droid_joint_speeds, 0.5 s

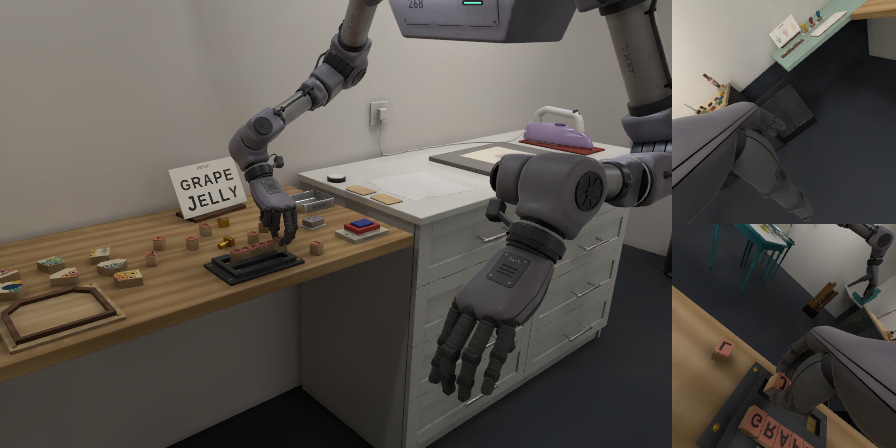R joints -34 43 109 76 -68 -96, 182 -353 64, 3 0 -100, -7 100 0, 21, tips 15 28 124, 22 64 125, 5 63 125, -12 42 56, -28 39 51. L joints -26 17 125 9 -61 11, 346 327 166, 0 0 -100, -100 0 0, 96, tips 15 12 123, 26 -105 124, 5 -106 125, -16 -106 122, -40 -102 103. Torso joints 647. Base. Camera 829 673 544, -58 -74 -35, -79 61 1

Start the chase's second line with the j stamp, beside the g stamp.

[0.06, -0.11, -0.13, -0.05, -0.05, -0.12, 0.93, 0.000, 0.000, 0.000, 0.000, 0.000, 0.000, 0.000, 0.000, 0.000, 0.000, 0.000, 0.000, 0.000, 0.000, 0.000, 0.00, 0.00, 0.00, 0.00, 0.00, 0.00, 0.00, 0.000, 0.000, 0.000, 0.000, 0.000, 0.000, 0.000, 0.000, 0.000, 0.000, 0.000, 0.000, 0.000, 0.000, 0.000, 0.000, 0.000, 0.000, 0.000]
